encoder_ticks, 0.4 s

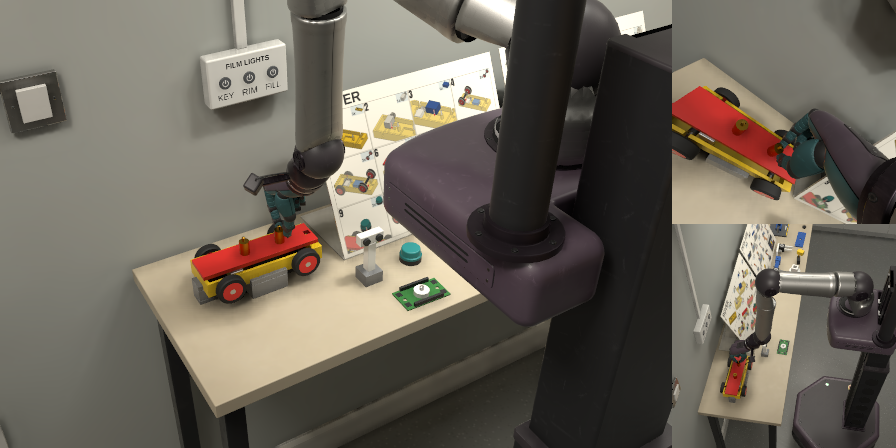R joints -18 78 -4 98 15 -32 3, 537 107 91, 0 -1 -100, 100 0 0, 0, tips 11 38 123, 16 59 125, 7 45 70, -10 41 62, -21 40 56. Torso joints 935. Base. Camera -475 589 884, 71 -41 -57, -51 -86 -1
1840,2930,2003,3159,2218,1689,2087,0,11,38,123,16,59,125,7,45,70,-10,41,62,-21,40,56,935,0,0,2048

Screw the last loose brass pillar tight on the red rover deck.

1836,2928,2005,3158,2221,1691,2087,10,7,31,124,22,64,125,7,45,69,-10,41,61,-21,40,56,935,0,0,2049
